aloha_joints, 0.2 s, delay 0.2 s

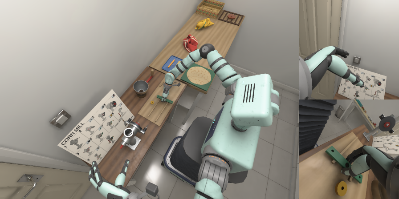R joints 98 56 -124 97 -27 34 77, 441 -157 26, 0 0 -100, -9 100 0, 23, tips 13 21 105, 18 57 106, 4 56 106. L joints -13 87 72 114 116 -81 99, 370 418 515, 61 -61 -50, -77 -60 -22, 81, tips 13 10 103, 18 -89 104, 3 -89 105. Torso joints 295. Base. Camera 244 391 982, 27 -43 -86, -85 -53 0
[-0.234, 1.521, 1.255, 1.989, 2.029, -1.409, 1.736, 1.00, 0.013, 0.010, 0.103, 0.018, -0.089, 0.104, 0.003, -0.089, 0.105, 1.712, 0.982, -2.167, 1.689, -0.475, 0.598, 1.345, 0.29, 0.013, 0.021, 0.105, 0.018, 0.057, 0.106, 0.004, 0.056, 0.106, 0.295, 0.000, 0.000, 0.000]

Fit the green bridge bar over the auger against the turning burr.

[-0.234, 1.521, 1.255, 1.989, 2.029, -1.409, 1.736, 1.00, 0.013, 0.010, 0.103, 0.018, -0.089, 0.104, 0.003, -0.089, 0.105, 1.713, 0.983, -2.168, 1.691, -0.475, 0.596, 1.347, 0.05, 0.015, 0.041, 0.098, 0.017, 0.042, 0.101, 0.004, 0.049, 0.103, 0.295, 0.000, 0.000, 0.000]
